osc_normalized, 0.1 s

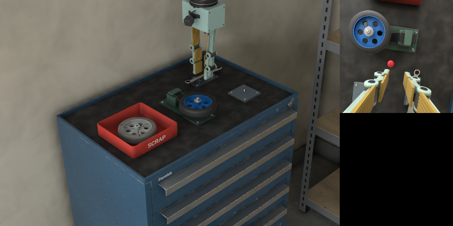R 1002 40 98, 2 -1 -100, 100 -1 2, 40. Camera -209 1211 1001, 65 -54 -54, -66 -75 -3

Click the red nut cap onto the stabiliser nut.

[-0.036, 0.034, -0.058, 0.000, 0.000, 0.000, 0.55]
